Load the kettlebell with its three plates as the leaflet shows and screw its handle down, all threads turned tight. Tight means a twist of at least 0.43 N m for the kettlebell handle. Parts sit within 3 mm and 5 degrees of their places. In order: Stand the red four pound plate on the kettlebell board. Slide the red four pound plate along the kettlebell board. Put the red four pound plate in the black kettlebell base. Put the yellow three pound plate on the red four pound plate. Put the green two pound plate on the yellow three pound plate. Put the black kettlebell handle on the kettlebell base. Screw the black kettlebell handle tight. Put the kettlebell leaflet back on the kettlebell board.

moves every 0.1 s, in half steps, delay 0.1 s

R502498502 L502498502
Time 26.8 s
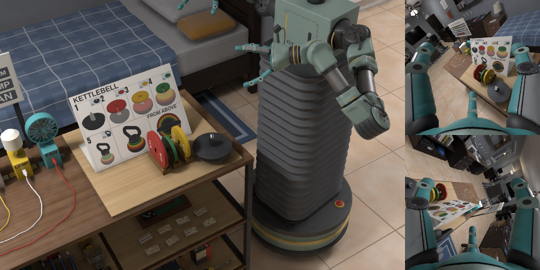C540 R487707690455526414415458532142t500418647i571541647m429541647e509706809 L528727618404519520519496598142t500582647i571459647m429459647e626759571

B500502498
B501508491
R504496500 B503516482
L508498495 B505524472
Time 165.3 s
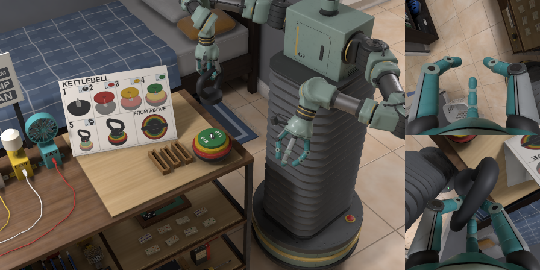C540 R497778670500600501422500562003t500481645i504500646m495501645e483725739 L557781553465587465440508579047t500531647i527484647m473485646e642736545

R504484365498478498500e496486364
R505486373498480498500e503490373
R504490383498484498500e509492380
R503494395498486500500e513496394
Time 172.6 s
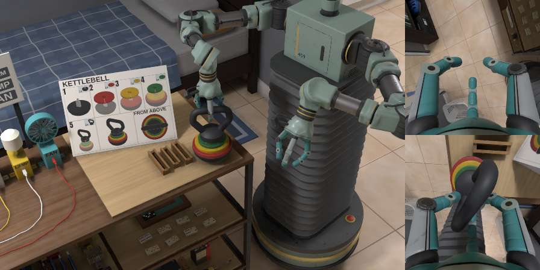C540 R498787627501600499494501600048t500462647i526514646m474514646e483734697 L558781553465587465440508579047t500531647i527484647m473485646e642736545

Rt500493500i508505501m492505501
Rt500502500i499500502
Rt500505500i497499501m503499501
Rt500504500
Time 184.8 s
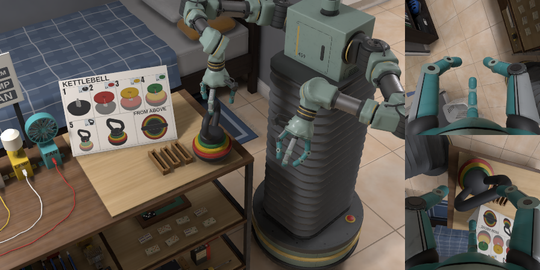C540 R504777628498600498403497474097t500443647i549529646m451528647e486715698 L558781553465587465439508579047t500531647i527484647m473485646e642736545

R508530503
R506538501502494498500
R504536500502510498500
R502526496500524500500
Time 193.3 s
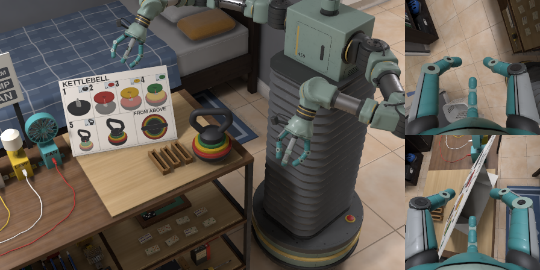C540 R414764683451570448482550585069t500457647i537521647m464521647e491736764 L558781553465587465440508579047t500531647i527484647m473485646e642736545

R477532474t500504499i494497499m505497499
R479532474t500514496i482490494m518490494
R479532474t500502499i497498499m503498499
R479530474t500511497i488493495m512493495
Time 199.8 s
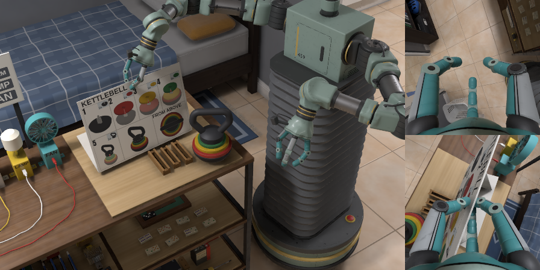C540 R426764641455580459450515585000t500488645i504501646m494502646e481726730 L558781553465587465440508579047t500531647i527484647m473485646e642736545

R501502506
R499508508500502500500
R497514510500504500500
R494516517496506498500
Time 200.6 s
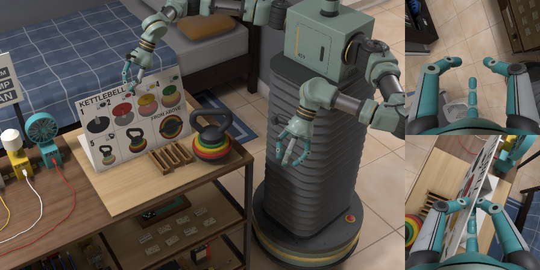C540 R424768644455579459453518586000t500488645i504501646m494502646e482730734 L558781553465587465440508579047t500531647i527484647m473485646e642736545

R468524560476500486500
R470526556477500488500
R473524551479500488500
R478522543481500490500
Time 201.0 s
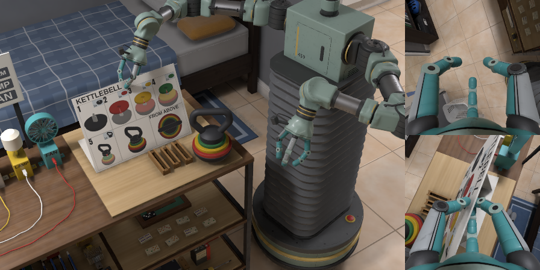C540 R418772654462576448455534583000t500488645i504501646m494502646e483735742 L558781553465587465439508579047t500531647i527484647m473485646e642736545

R482518536485500490500
R487514528487500493500
R494508519491500495500
hold
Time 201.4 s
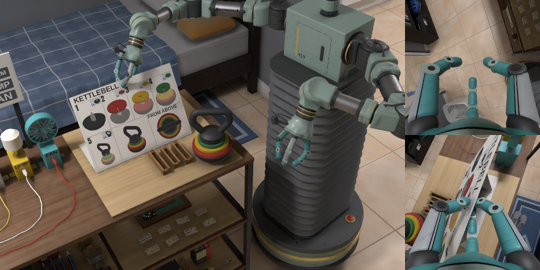C540 R414776661466573441458544579000t500488646i504501646m494502646e484739747 L558781553465587465440508579047t500531647i527484647m473485646e642736545

R499502508
hold
hold
hold
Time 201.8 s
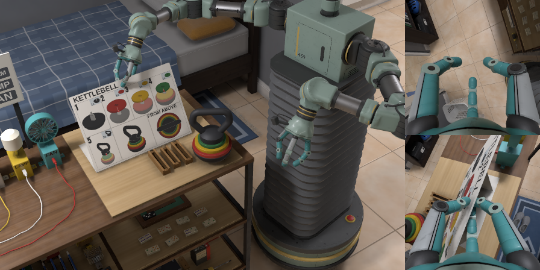C540 R414776661467572439458547578000t500487646i504501646m494502646e484740747 L558781553465587465439508579047t500531647i527484647m473485646e642736545

hold
Rt500507497i490495494m509496495
Rt500501500i499500500m501500500
Rt500499500i501501500m499501500
Rt500498500i502502500m498501500
R500502502t500497499i503502499m497502499
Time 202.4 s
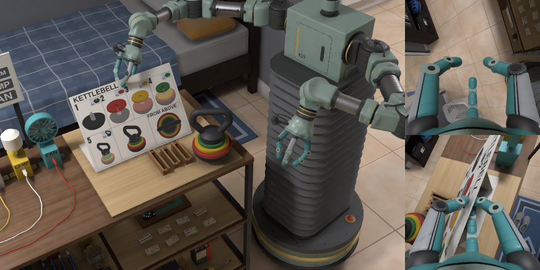C540 R414776662467572439458547578003t500485647i506501647m492502647e484740747 L558781553465587465440508579047t500531647i527484647m473485646e642736545

Rt500493499i510506500m491506500
Rt500483499i518511500m484510500
Rt500473499i523515501m479514501
Rt500472500i525516500m476515501
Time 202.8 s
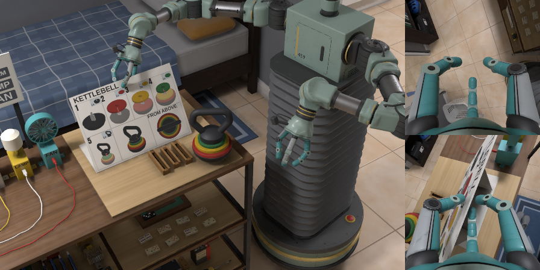C540 R414777662467572439458546578030t500471646i518509647m482509646e484740747 L557781553465587465440508579047t500531647i527484647m473485646e642736545

Rt500475500i525515500m475515500
Rt500486501i519511500m481511500
Rt500496500
Rt500501500
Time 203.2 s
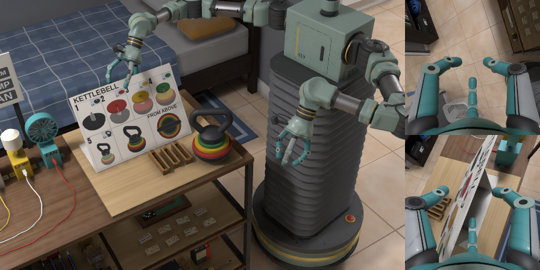C540 R414777662467572439458546578087t500444646i543524647m457524647e484740747 L558781553465587465440508579047t500531647i527484647m473485646e642736545

hold
R504492504
R509486509
R514474521
R522458534
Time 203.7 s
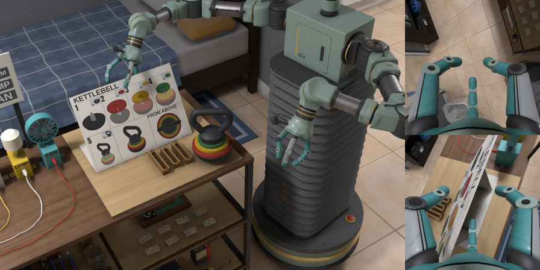C540 R414776662467572439458546578094t500445646i547527647m453527647e484740748 L558781553465587465439508579047t500531647i527484647m473485646e642736545

R529446543
R536436551
R542434554
R548432555
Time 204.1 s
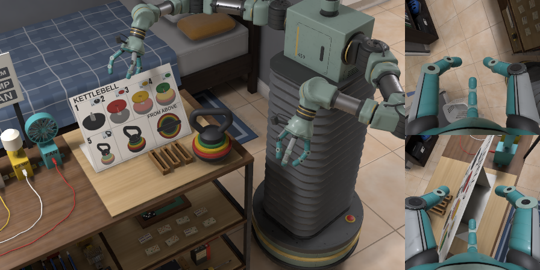C540 R417769668467572439458546578094t500445646i547527647m453527647e487737754 L558781553465587465440508579047t500531647i527484647m473485646e642736545

R554432555
R558434552
R553442547
R544456536
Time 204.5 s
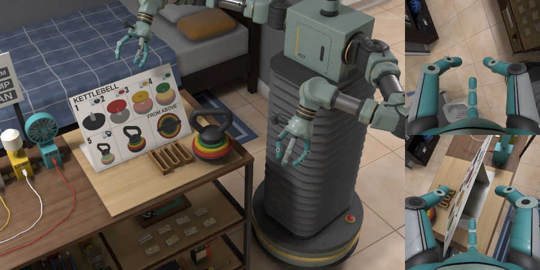C540 R425758677466572439458546578094t500445646i548527647m453527647e492734764 L558781553465587465439508579047t500531647i527484647m473485646e642736545

R531470523
hold
hold
hold
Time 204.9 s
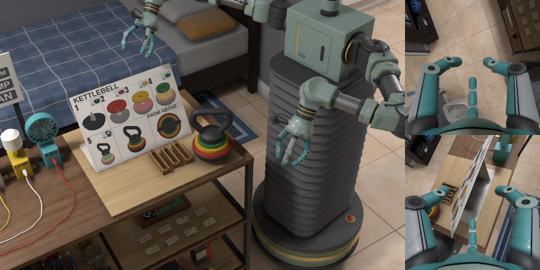C540 R431753682466572439458546578094t500445646i548527647m453527647e495733769 L558781553465587465439508579047t500531647i527484647m473485646e642737545

hold
hold
hold
hold
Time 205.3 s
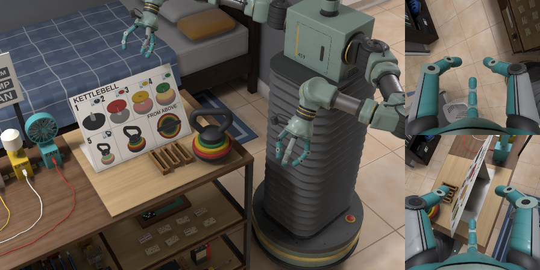C540 R431753682467572439458546578094t500445646i548527647m453527647e495733769 L557781553465587465440508579047t500531647i527484647m473485646e642737545

hold
hold
hold
hold
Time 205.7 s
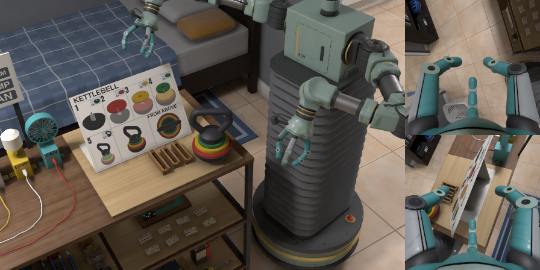C540 R431753682467572439458546578094t500445646i548527647m453527647e495733769 L558781553465587465440508579047t500531647i527484647m473485646e642736545

done
